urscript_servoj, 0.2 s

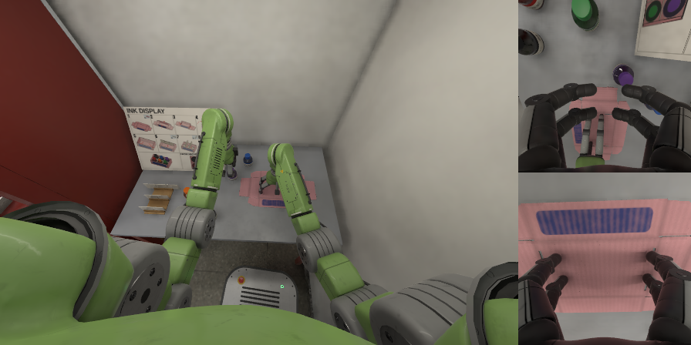R joints -24 0 48 58 131 132 61, 500 -14 14, 2 0 -100, -7 100 0, 117, tips 19 -67 146, 18 66 146, -18 66 146, -18 -66 146. L joints -1 -12 81 46 116 152 -58, 508 192 121, 0 0 -100, 100 9 0, 30, tips 18 28 131, 18 -18 131, -18 -18 131, -18 18 131. Torso joints 685. Base. Camera 103 9 720, 56 7 -82, 13 -99 0
servoj([-0.4182, 0.0017, 0.8316, 1.0165, 2.2839, 2.3093, 1.0669]) # right
rq_move(18) # right
set_thumb([0.019, -0.067, 0.146]) # right
set_index([0.018, 0.066, 0.146]) # right
set_middle([-0.018, 0.066, 0.146]) # right
set_ring([-0.018, -0.066, 0.146]) # right
servoj([-0.0152, -0.2143, 1.4157, 0.7948, 2.0282, 2.6560, -1.0057]) # left
rq_move(194) # left
set_thumb([0.018, 0.028, 0.131]) # left
set_index([0.018, -0.018, 0.131]) # left
set_middle([-0.018, -0.018, 0.131]) # left
set_ring([-0.018, 0.018, 0.131]) # left
set_torso([0.685])
set_base([0.000, 0.000, 0.0000])

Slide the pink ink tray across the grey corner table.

servoj([-0.5018, -0.0892, 0.8564, 1.0838, 2.2653, 2.3441, 1.1107]) # right
rq_move(49) # right
set_thumb([0.019, -0.061, 0.148]) # right
set_index([0.018, 0.065, 0.147]) # right
set_middle([-0.018, 0.064, 0.147]) # right
set_ring([-0.018, -0.062, 0.148]) # right
servoj([-0.0147, -0.2132, 1.4164, 0.7937, 2.0278, 2.6564, -1.0066]) # left
rq_move(210) # left
set_thumb([0.018, 0.023, 0.131]) # left
set_index([0.018, -0.015, 0.131]) # left
set_middle([-0.018, -0.015, 0.131]) # left
set_ring([-0.018, 0.016, 0.131]) # left
set_base([0.000, 0.000, -0.0002])
